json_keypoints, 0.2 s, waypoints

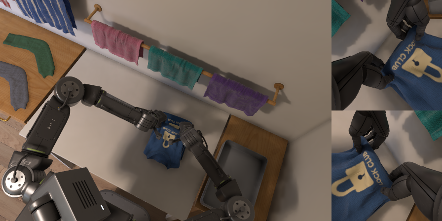R 537 -150 919, -6 -2 -100, 90 44 -6, 5, tips 13 35 103, 15 53 105, 3 52 105, -11 49 103, -24 47 92. L 530 -38 920, -7 1 -100, -96 27 7, 1, tips 18 -37 102, 17 -53 106, 3 -49 105, -11 -45 102, -23 -46 91. Base. Camera 118 -180 1999, 41 12 -90, 44 -90 8
{"right": {"points": [543.4, -147.1, 1038.9, 525.5, -155.2, 919.9, 547.9, -144.2, 918.4], "thumb": [12.8, 35.1, 102.7], "index": [15.3, 53.3, 105.5], "middle": [3.4, 51.9, 105.0], "ring": [-10.8, 48.6, 102.8], "little": [-23.5, 47.3, 92.0]}, "left": {"points": [537.5, -40.1, 1039.4, 519.5, -35.6, 920.4, 539.8, -41.3, 919.0], "thumb": [18.2, -37.1, 102.1], "index": [16.6, -52.8, 105.5], "middle": [3.0, -49.1, 104.6], "ring": [-11.1, -45.3, 102.3], "little": [-22.7, -45.9, 91.4]}, "base": [0.0, 0.0, 0.000]}

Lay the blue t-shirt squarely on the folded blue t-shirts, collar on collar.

{"right": {"points": [549.6, -145.9, 1035.1, 533.6, -153.5, 915.9, 551.6, -144.7, 914.7], "thumb": [16.6, 60.0, 88.9], "index": [17.2, 35.1, 98.7], "middle": [3.8, 42.5, 101.0], "ring": [-10.9, 46.8, 102.0]}, "left": {"points": [544.0, -39.7, 1034.6, 525.9, -35.1, 915.7, 545.1, -40.5, 914.2], "thumb": [16.5, -60.0, 89.1], "index": [16.7, -33.3, 97.6], "middle": [3.6, -41.6, 100.9], "ring": [-10.8, -45.1, 102.2], "little": [-22.6, -45.9, 91.4]}, "base": [0.2, 0.2, 0.000]}
